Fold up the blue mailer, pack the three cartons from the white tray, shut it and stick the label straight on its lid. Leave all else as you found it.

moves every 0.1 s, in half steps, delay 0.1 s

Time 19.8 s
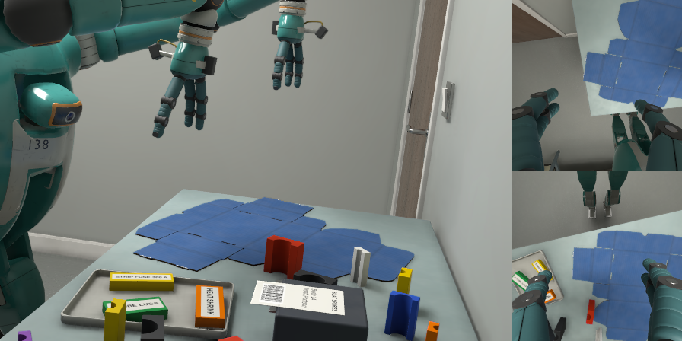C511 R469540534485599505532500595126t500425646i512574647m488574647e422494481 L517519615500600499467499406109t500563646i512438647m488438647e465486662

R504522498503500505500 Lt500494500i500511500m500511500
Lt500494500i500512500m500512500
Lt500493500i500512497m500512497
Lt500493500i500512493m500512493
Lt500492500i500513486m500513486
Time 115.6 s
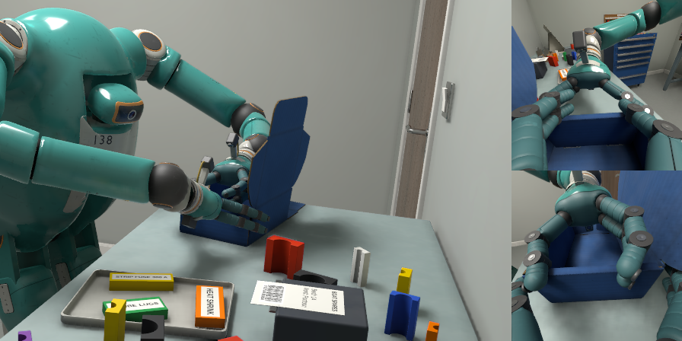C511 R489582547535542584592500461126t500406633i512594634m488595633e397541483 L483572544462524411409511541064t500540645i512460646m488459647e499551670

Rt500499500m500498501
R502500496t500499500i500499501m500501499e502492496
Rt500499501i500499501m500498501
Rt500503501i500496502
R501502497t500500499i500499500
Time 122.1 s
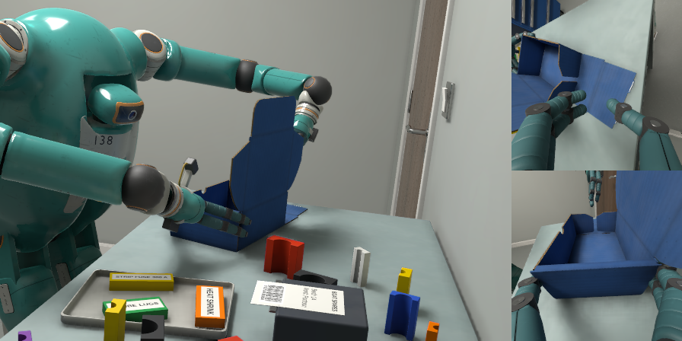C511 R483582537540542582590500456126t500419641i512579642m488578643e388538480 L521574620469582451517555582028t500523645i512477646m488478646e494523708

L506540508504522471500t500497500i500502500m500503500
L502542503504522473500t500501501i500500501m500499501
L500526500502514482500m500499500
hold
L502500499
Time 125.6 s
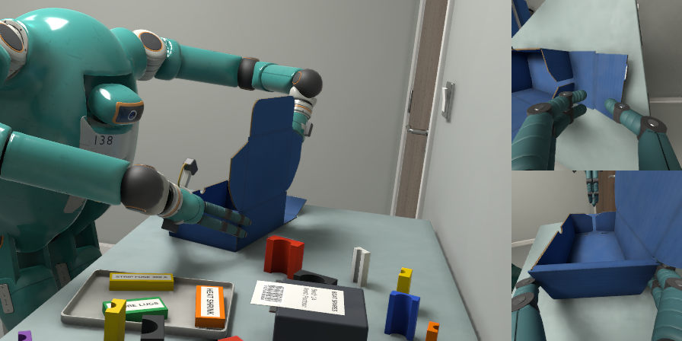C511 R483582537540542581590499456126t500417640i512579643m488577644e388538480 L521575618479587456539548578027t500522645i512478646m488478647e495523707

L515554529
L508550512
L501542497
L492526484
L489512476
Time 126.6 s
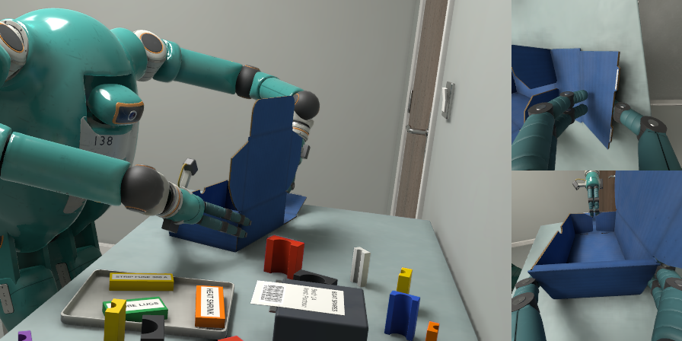C511 R483582537540542581590499456126t500417640i512579643m488577644e388538480 L519584614479588458539547579022t500519645i512480646m488481646e496527704

L493474483509500496500
L492480481513500494500t500491497i500507498m500507498
L489482481516500492500t500497499i500502499m500502499
L489486476518500491500t500497499i500502500m500502500
L488490475522500490500t500499500i500499500m500499500
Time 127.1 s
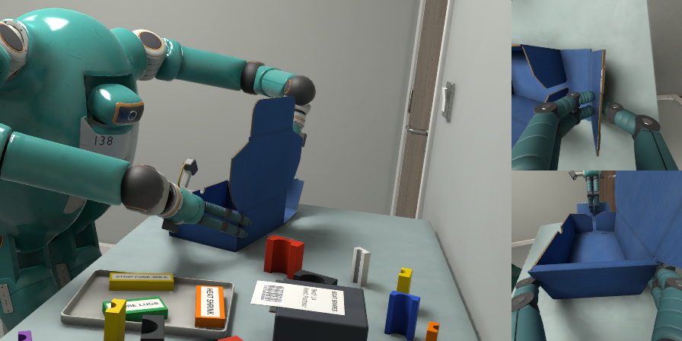C511 R483582537540542581590499456126t500417640i512579643m488577644e388538480 L517578609485594469542534584003t500509641i512489643m488490643e500524697

L487494473525500488500t500498499i500501500m500501500
Ri500493503 L488496472525500488500t500496498m500502499
L492498481516500492500t500492498i500506499m500506499
Lt500492498
L499502498502500499500i500505499m500506499
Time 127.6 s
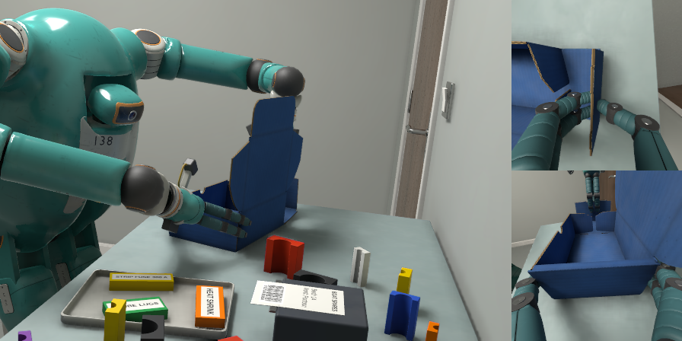C511 R483582537540542581590499456126t500417640i512579643m488577644e388538480 L515577604493599485544516588000t500507641i512491643m488491643e505522687

Lt500491497i500506499m500507498
Li500507498
Lt500490496m500508497
Li500508497
L497498495503500501500t500489495m500509497
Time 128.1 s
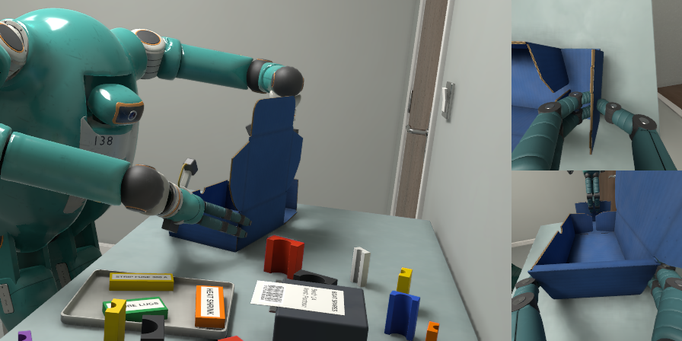C511 R483582537540542581590499456126t500417640i512579643m488577644e388538480 L515577604494599486544515589000t500507642i512492644m488492644e505522686

L487488485508500497500
L479478473513498494500
L480470467520498491500
L482468466525500488500
L482468462525500488500
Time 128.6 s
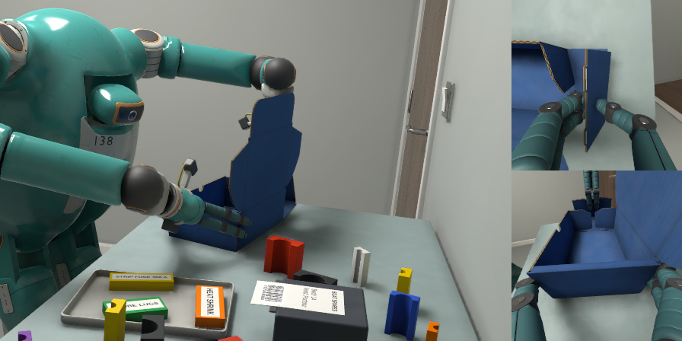C511 R483582537540542581590499456126t500417640i512580642m488577644e388538480 L511572599501600501543499590000t500507643i512491645m488492645e508518673

L479468458524500489500e506464412
L477470455520500491500e501454415
L475472449516500492500e495452417
L474480447513500494500i500510495m500511494e491456422
Rt500517508i500491505m500482507 L477482451511500495500e487456427
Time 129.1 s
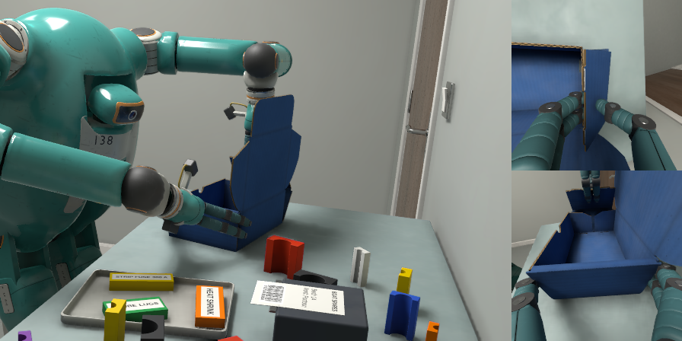C511 R483582537540542582590499456126t500417640i512580643m488577644e388539480 L506565589509598518542480588000t500506642i512491645m488491646e508509655

L477486451509500496500e483458432
L481488457508500497500e481466440
L489494476e489482469
Lt500493497i500507497m500508497
L503500508t500498499i500502499m500502499
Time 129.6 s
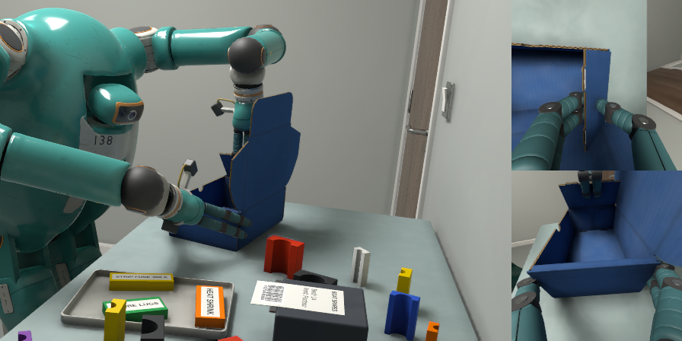C511 R483582537540542582590499456126t500417641i512581643m488577644e388538480 L502562580512596525542472587000t500507642i512491645m488491645e504500639

L506496513496500501500t500501500i500499500m500499500
L507496514494500502500t500502500i500498500m500498500
L508494516493500504500t500503500i500497500m500497500
L511490519488500508500t500506500i500494500m500494500
L513486523482500509500t500510501i500493500m500492500
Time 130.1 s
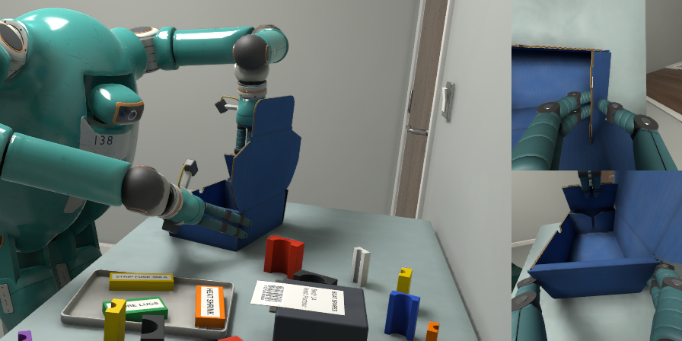C511 R483582537540542582590499456126t500417641i512580643m488578644e388539480 L503560584509598519542479588007t500511643i512487645m488488646e506500647

L512484525476500511500t500512502i500493501m500493501
L513482527470500513500
L513482527470500516500t500503502
Ri500491503m500481506 L518484534470502516500t500500501m500498500
L526496550470502516500m500499500
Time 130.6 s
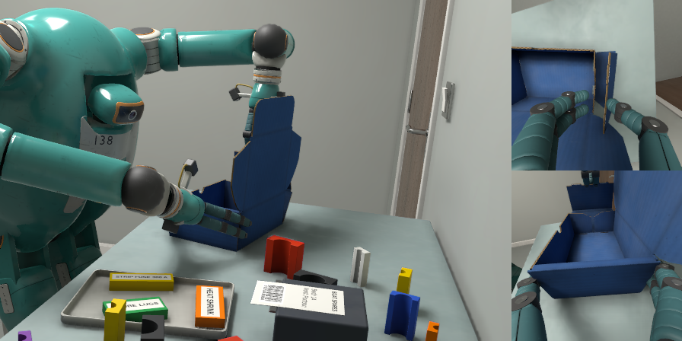C511 R483582537540542582590499456126t500417641i512580643m488578644e388539480 L507555591497600493544508590024t500522646i512481646m488481647e508502670

L533508567470500516500
L535512573468500517500e470518621
L535512573468500517500e462514615
L536514572468500517500e457514601
L536522572470500516500
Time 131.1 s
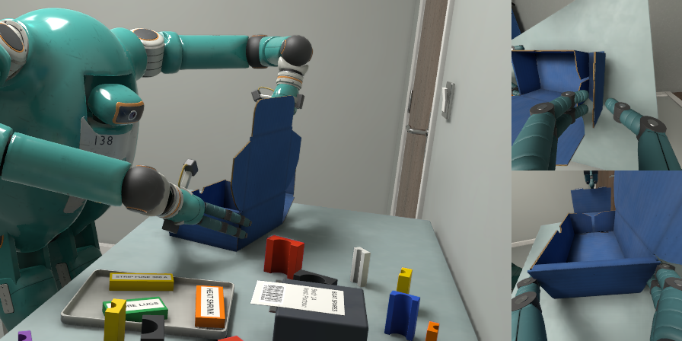C511 R483582537540542582590499456126t500417641i512580643m488578644e388538480 L516558609482592464540540582024t500521646i512481646m488480647e500507700

L536540575468500514500
L534558571467500515500
L527572554468502517500
L518582534470502516500
L506584508475500512500
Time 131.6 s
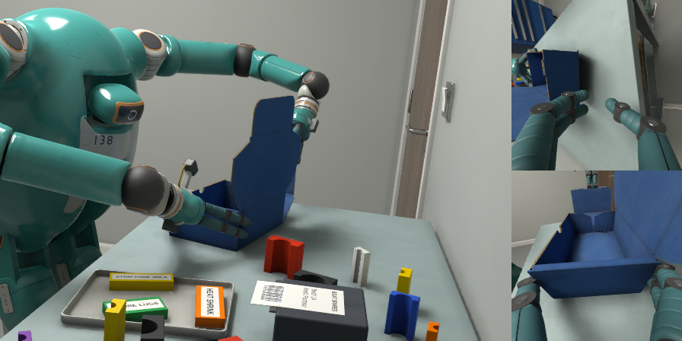C511 R483582537540542582590499456126t500417641i512580643m488578644e388538480 L523573624470573439532568566024t500521646i512481646m488480647e491517714

L494574487480500509500
L483550468483500507500e504542488
L477524455489500505500t500501500i500498500m500498500e507524486
L474498450492500503500e507512488
L470482452493500504500e506506491
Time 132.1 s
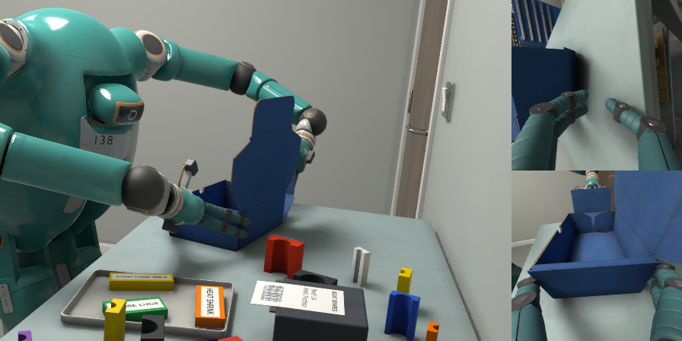C511 R483582537540542582590500456126t500417641i512580643m488578644e388539480 L518583615466562429527579556026t500522646i512480646m488479647e491527711

L472472459492500503500e504498495
L472470461492500503500
L476468461493500504500
L479470458495500503500
L480472456
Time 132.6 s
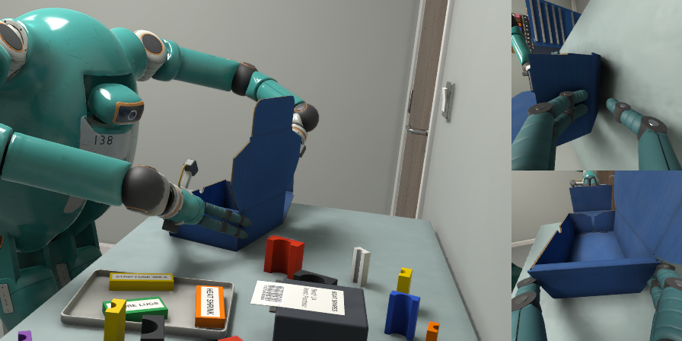C511 R483582537540542582590499456126t500417641i512580643m488578644e388538480 L512575604464556426524583551027t500522646i512479646m488479646e493527709

L479472454503500498500
L477476455509500496500
L479480458516500492500
L483488463524500489500e528460459
L486494468529500485500e529454454
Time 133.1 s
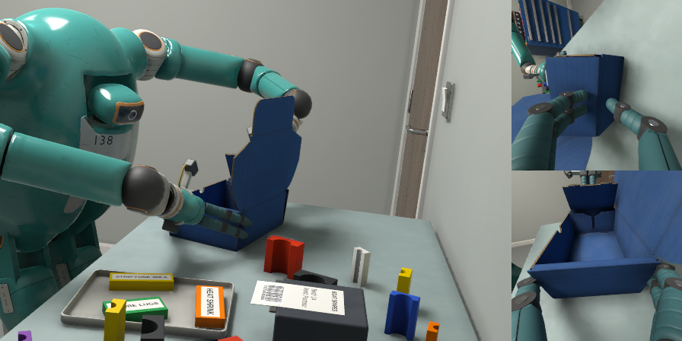C511 R483582537540542581590499456126t500417641i512580643m488578644e388538480 L506570594467564431528577558026t500522646i512479646m488479646e497523704

L489498473530500484500
L491502480533500485500m500499501
L493506483533500485500
L494508484533500485500m500498501
L494510487533500485500
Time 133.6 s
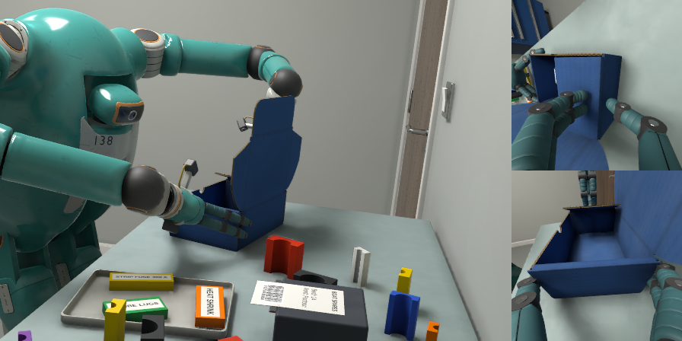C511 R483582537540542581590499456126t500417641i512580643m488578644e388538480 L504571589477585453537552577026t500522646i512479646m488479646e504513691

L495512489533500485500
L495514489532500483500
Rt500518507i500493503 L498512489529500485500e509478438
L498508494516500492500m500500499
hold
